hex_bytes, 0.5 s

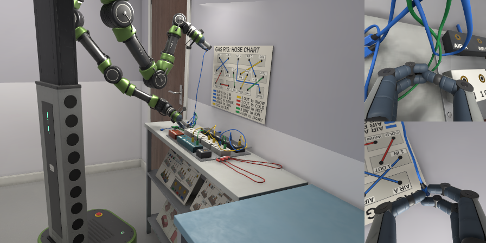R 153 -18 1710, 62 51 59, -52 -29 80, 0, tips 0 -8 131, 12 12 131, -12 -2 127. L 63 470 1681, 73 68 2, 25 -24 -94, 0, tips 0 3 128, 12 -4 130, -12 -3 129. Base. Camera 1334, 1 24 97, 100 -3 0

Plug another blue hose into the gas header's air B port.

800800800800800800FF2800800800800800800800800800800800800800800800FF0800800800800800800800800800800800800
